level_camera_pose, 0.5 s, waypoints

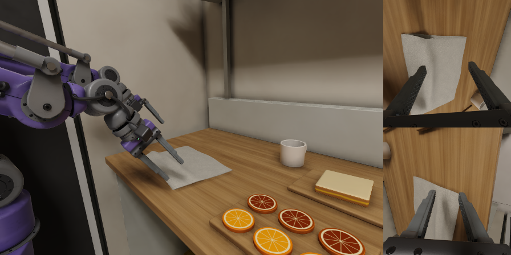R -67 230 489, 50 81 29, -71 58 -40, 43. L -157 195 755, 52 82 26, 59 -56 58, 80. Camera 310, -2 25 97, 100 7 0
R483558372550581529429558460043 L461549439552582526559444558080

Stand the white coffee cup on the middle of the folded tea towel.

R482545353533593518419537455080 L495541426555581519533458585080
